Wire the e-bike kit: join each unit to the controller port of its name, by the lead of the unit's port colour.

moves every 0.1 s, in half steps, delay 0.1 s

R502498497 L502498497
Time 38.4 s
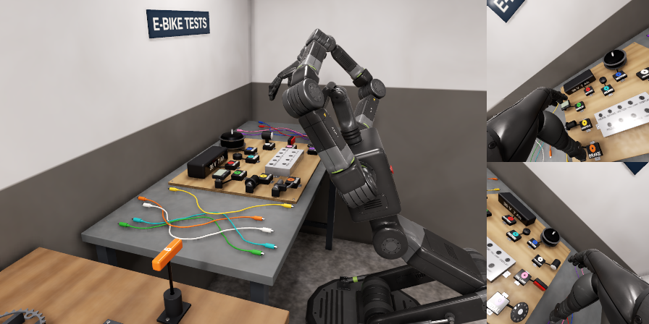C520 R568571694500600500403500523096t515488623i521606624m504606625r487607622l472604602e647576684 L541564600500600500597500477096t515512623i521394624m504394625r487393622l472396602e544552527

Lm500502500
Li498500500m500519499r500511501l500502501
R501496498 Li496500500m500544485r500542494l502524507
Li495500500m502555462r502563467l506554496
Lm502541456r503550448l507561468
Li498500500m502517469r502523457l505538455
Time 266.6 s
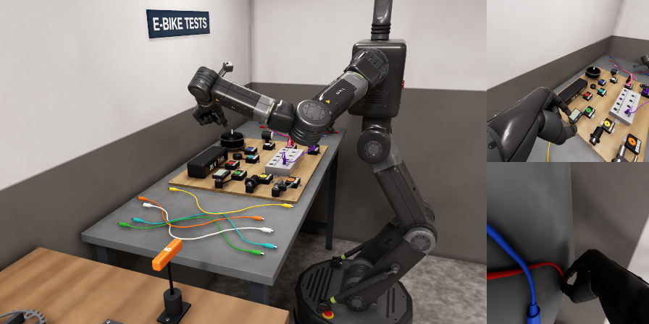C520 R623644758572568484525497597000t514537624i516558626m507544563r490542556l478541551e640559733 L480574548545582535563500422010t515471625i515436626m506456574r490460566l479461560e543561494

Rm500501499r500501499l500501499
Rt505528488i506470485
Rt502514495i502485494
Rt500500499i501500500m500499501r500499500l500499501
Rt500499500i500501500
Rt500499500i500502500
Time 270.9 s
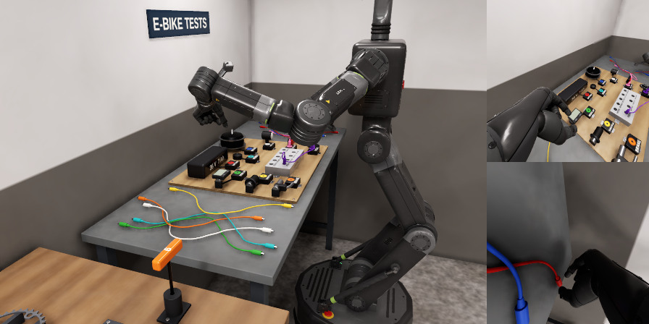C520 R622642758574565480527498596011t515529624i515565626m506544575r490540565l479539560e638560732 L480574548545582535563499422010t515471625i515436626m506456574r490460566l479461560e543561494

R503510499
hold
hold
hold
Rt501499501
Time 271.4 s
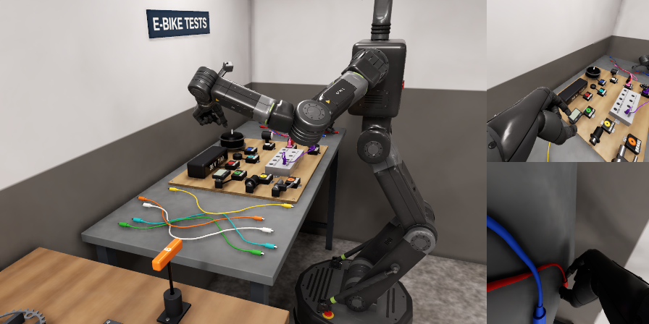C520 R622644758576563481527498596010t514529624i515565626m506544575r490540565l479539560e637562732 L480574548545582535563500422010t515471625i515436626m506456574r490460566l479461560e543561494

Rt501503501i501493500
hold
Rt501505500i501492499
Rt501506499i501492499
Rt501506500i501493500
Rt501506498i501494498
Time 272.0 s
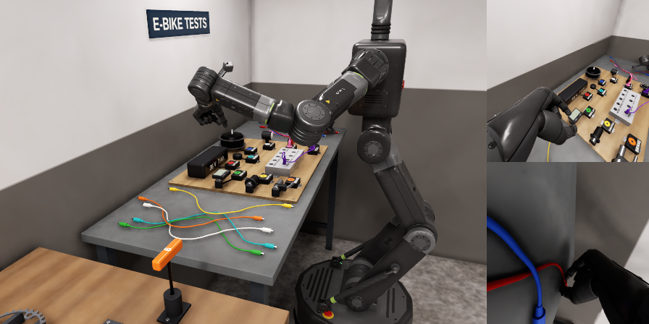C520 R622644758576563481527498596003t514533625i516557627m506544575r490540565l479539560e637562732 L480574548545582535563500422010t515471625i515436626m506456574r490460566l479461560e543561494

Rt502517494i503483492m500500497r500501498l500501498
Rt504528487i506473485r500500497l501500497
Rt504530487i506470484m500500497r500500497l501501497
Rt504529487i506470484m500500497r500500497l501501497
Rm500500497r500500497
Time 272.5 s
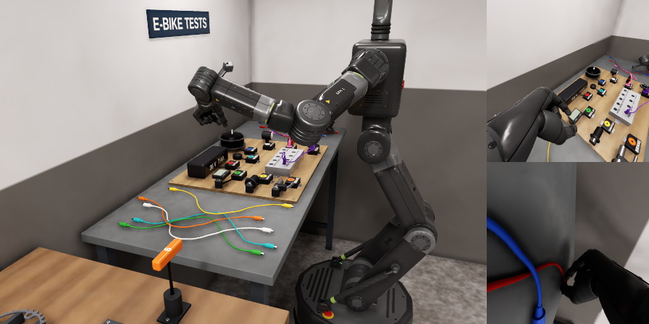C520 R623644758576563481527498596000t514535624i516556625m507544571r490540562l479540556e637562732 L480574548545582535563500422010t515471625i515436626m506456574r490460566l479461560e543561494

Rm500500497r500500497l500500498
Rm500500497r500500497l500500498
R500500500
Rm500500497r500501498l500501498
hold
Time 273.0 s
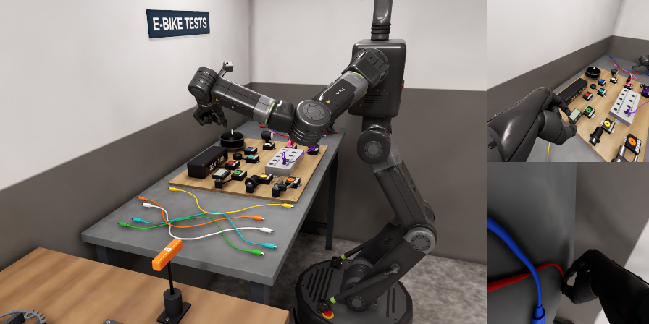C520 R623644758576562481527498596000t514536624i516556625m507544567r490540558l479540553e637562732 L480574548545582535563500422010t515471625i515436626m506456574r490460566l479461560e543561494

Rm500500497r500501498l500501498
hold
hold
R500482500t506529487m500501498r499502499
R498462499501498503500
R492436502502496508500t506526489i505473487
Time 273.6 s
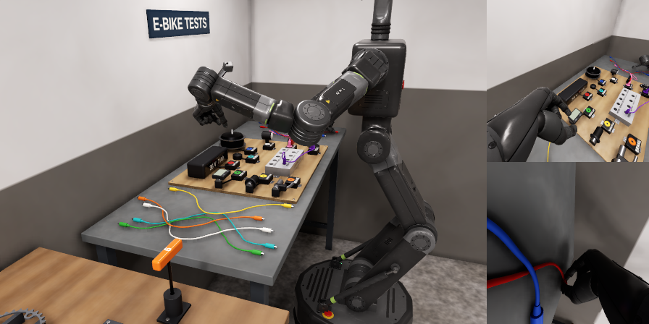C520 R622641758575563481526498596000t514536624i516556625m507545563r490543556l478541551e639560732 L480574548545582535563499422010t515471625i515436626m506456574r490460566l479461560e543561494

R484420502504494517500t505518494i503480492l500501499
R475404505506490528500t504513496i502485495
R468398506507486533500i501485494
R455396507507482538500t504517494i501482492
R446402506504482538500t504516495i503484494
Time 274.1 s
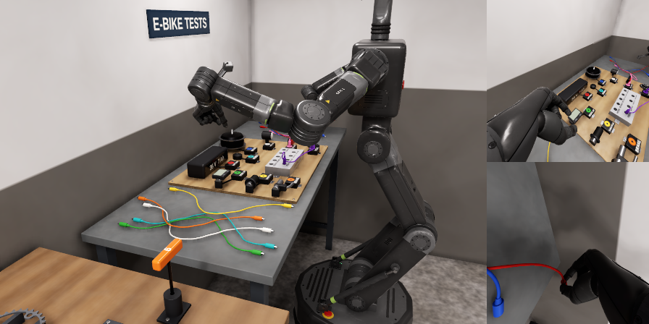C520 R614618759558581492516498599002t515534624i516556626m507545562r490543556l478542550e651546734 L481574548545582535563500422010t515471625i515436626m506456574r490460566l479461560e543561494

R438408508504482538500t503515495i502486494
R431414508503484540500l500499501
R426418507503484540500
R425422506501484539500
R422426507499482538500l501500500
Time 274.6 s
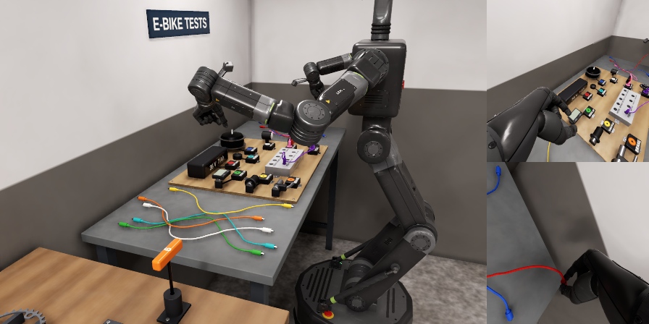C520 R597600761533594500503499600002t515534624i516556625m507545562r490543556l477542551e658538733 L480574548545582535563500422010t515471625i515436626m506456574r490460566l479461560e543561494

R419426507499482538500
R421428508499484535500
R419428507498484532500
R421430508496484528500
R418430509497484527500
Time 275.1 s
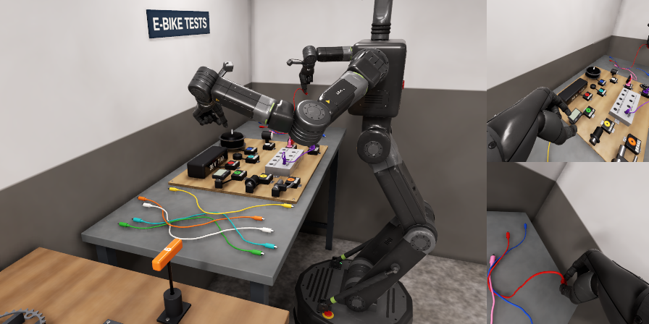C520 R577583763505600501490499599002t515534624i516556625m507545562r490543556l478542551e656537734 L480574548545582535563500422010t515471625i515436626m506456574r490460566l479461560e543561494

R418430509495484526500e465500511
R417428511496484524500
R419428512496484521500
R418432509496484521500
R417430511494484520500
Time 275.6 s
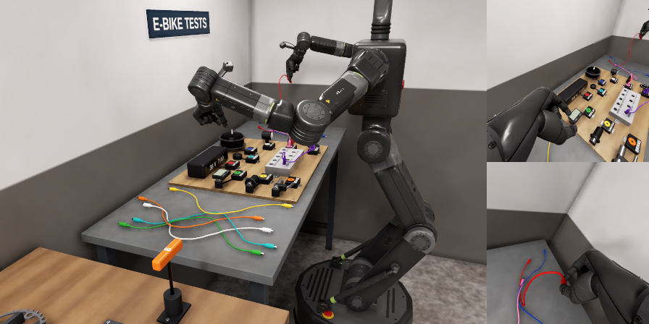C520 R556566766487599497476500597002t515534624i516556625m507545562r490543556l478542551e645538736 L480574548545582535563499422010t515471625i515436626m506456574r490460566l479461560e543561494

R419430512495484518500
R417428511495484518500
R420430510495486518500
R425436509494486517500e436486497
R435444508495488516500e444482495
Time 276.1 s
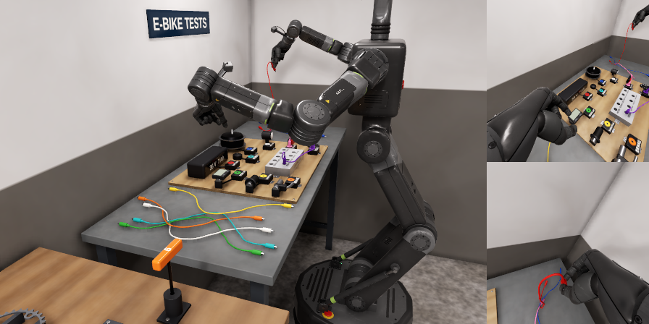C520 R535550768473596489464500593002t515534624i516556625m507545562r490543556l478542551e628537736 L480574548545582535563499422010t515471625i515436626m506456574r490460566l479461560e543561494

R453458506495490511500t502516495i503484494
R469470504497494508500t502514496i503486495
R486484503
Rt502514495
hold
